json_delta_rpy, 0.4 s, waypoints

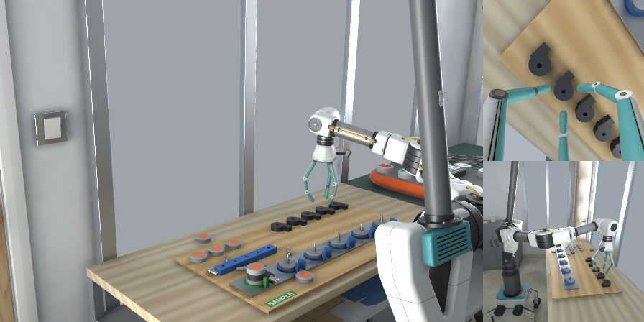R 757 -388 65, 0 0 -100, -40 91 0, 57, tips 0 -35 199, 30 18 200, -30 17 199. Base. Camera -555 967 742, 77 -58 -28, -60 -80 1

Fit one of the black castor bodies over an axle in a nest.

{"arm": {"position": {"x": 0.3, "y": 1.1, "z": -32.9}, "grip": 0.29, "thumb": {"thumb_x": 0.0, "thumb_y": 5.0, "thumb_z": 0.0}, "index": {"index_x": -4.0, "index_y": -3.0, "index_z": 0.0}, "middle": {"middle_x": 4.0, "middle_y": -2.0, "middle_z": 0.0}}, "base": {"forward": -0.1, "left": -0.1, "turn_left": 0.0}}
